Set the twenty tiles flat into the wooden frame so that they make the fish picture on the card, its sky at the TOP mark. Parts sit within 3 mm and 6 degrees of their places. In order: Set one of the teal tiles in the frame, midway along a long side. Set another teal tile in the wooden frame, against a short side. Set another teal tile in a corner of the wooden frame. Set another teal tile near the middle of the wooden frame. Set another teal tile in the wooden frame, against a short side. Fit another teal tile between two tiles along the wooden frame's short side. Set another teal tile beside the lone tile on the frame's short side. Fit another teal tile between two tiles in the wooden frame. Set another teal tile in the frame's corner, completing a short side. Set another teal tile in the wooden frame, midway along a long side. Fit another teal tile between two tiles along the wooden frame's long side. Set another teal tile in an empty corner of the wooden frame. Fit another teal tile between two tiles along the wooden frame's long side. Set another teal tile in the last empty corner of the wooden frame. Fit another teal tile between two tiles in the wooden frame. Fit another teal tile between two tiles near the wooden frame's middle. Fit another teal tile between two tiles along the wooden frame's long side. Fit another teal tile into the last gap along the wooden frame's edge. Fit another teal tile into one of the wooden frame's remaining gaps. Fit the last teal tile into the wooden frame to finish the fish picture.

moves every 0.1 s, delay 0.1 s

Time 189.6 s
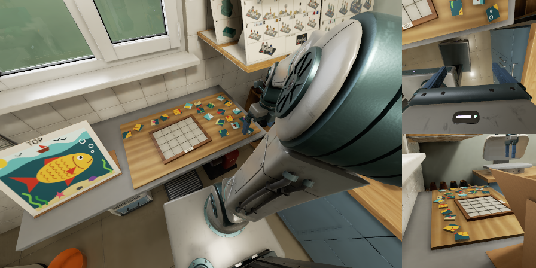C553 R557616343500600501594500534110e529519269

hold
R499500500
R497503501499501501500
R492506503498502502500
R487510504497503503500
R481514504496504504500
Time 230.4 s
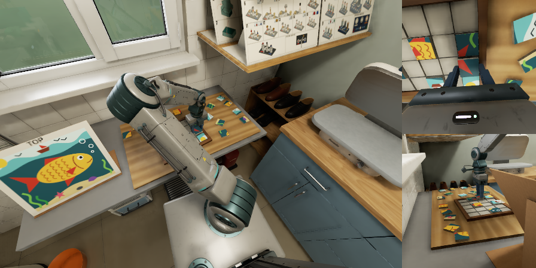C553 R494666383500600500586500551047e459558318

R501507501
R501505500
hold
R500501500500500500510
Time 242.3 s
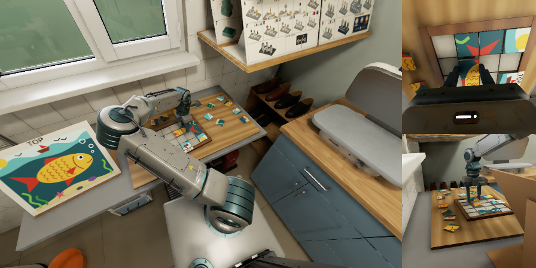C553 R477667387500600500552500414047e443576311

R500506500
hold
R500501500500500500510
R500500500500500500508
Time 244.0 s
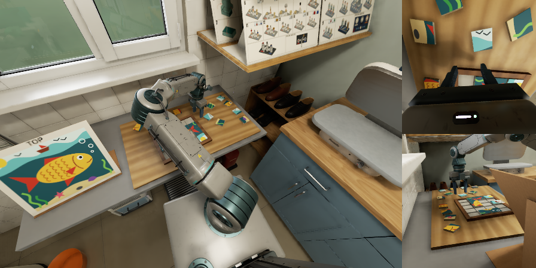C553 R500662418501600500569500427055e465583343

R537508550501489500500e546523541
R532511543501491500500e543523534
R522510530501494501500
R513508518501496501500
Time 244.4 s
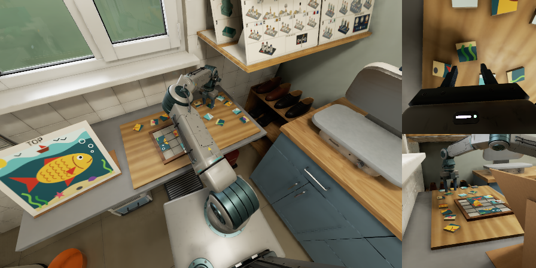C553 R515665438501600500578499438055e483592358

R505504508
hold
R499500501
R499499500500500500500
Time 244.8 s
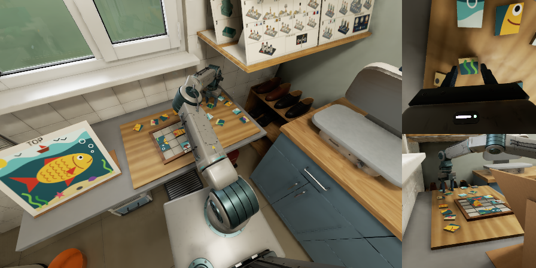C553 R517667441500600501580500440055e485593359

R500500500
hold
hold
R500504500
R500507500
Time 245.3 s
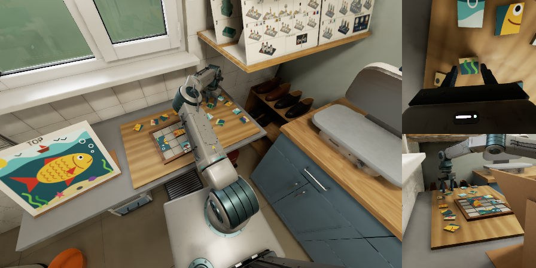C553 R517667441500600501580500440055e486594360

R500508500
R500506500
hold
R500501500500500500486
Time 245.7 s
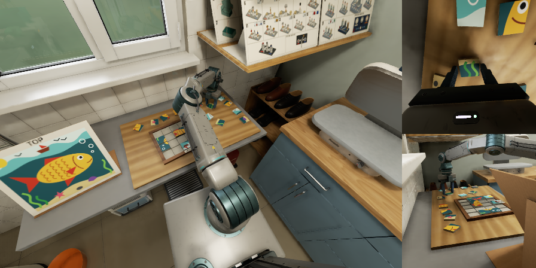C553 R517670441500600501580500440055e486595360

hold
hold
hold
R500499500
R500492500500500500490
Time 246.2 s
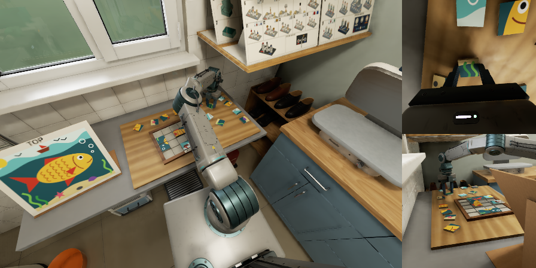C553 R517670441500600501580500440047e486595360

R500484499500499500500
R496481495500496500500
R490485490500491500500
R480489481500482500500e476485483
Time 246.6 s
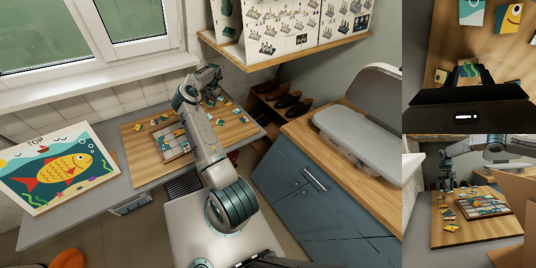C553 R515664439500600501584501445047e483590357

R472492471500474499500e467481476
R464494464500467499500e463476469
R460497459499462500500e465474465
R459500457499461500500e468475463
